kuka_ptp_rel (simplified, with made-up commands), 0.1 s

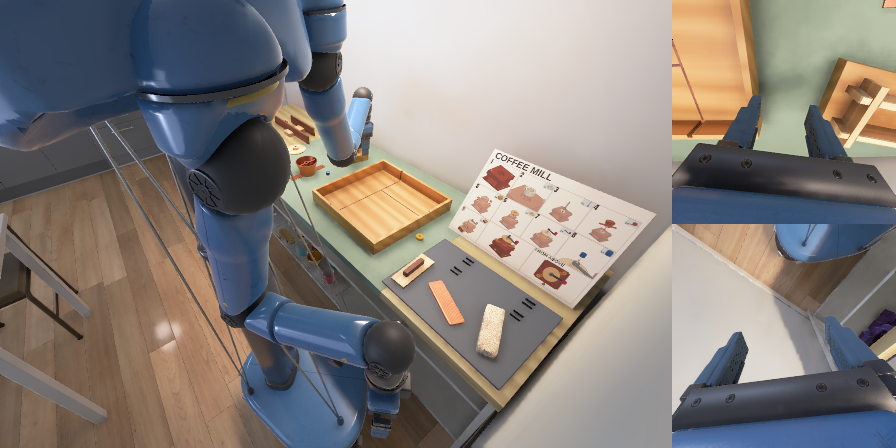R joints 20 -23 136 0 -114 -20, 269 -283 101, 0 0 -100, 0 100 0, 94. L joints 82 24 86 0 -110 -49, 146 705 115, 0 0 -100, -54 84 0, 54. Torso joints 736. Base. Camera 241 -495 753, -14 73 -67, 99 15 -4

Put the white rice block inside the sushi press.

L: PTP_REL {A1 -1.99, A2 -3.04, A3 4.57, A4 -0.31, A5 -1.18, A6 2.99}
